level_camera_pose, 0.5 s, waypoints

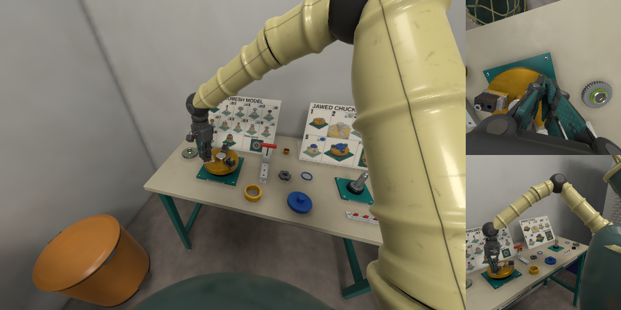R -128 453 556, 0 100 0, -69 0 72, 6. Base. Camera 567, 0 64 77, 100 0 0
R468613389500600500431500572006 B500500500

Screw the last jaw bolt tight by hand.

R468613389500600500530500596000
